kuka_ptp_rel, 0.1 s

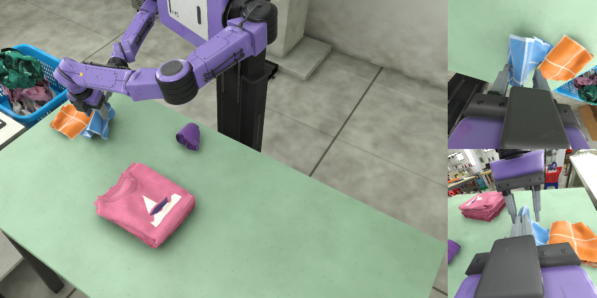R joints 152 145 -20 130 -153 -9 -4, 424 -95 916, 80 59 -14, 59 -81 0, 3. L joints 83 6 82 73 -52 -93 123, 470 -69 893, -21 -12 -97, 52 -85 0, 50. Torso joints 784. Base. Camera 802 919 1835, -43 -48 -76, -74 67 0

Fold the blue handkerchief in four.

R: GRIP(0.0)
